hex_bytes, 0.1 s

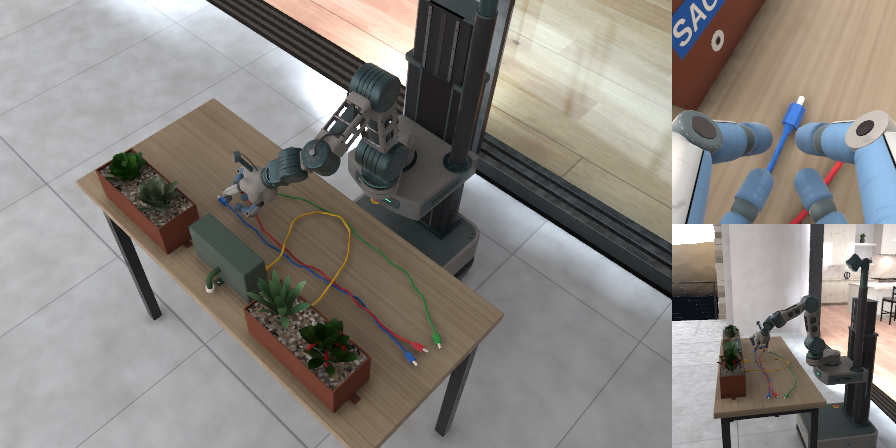R -275 1352 1169, -63 74 26, 75 47 46, 30, tips 0 -25 158, 25 0 157, 0 25 157, -25 0 157. Camera 1415, -1 78 62, 100 1 0

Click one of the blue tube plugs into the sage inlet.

8037F682E800800800D01800800800800800800800800800800800800
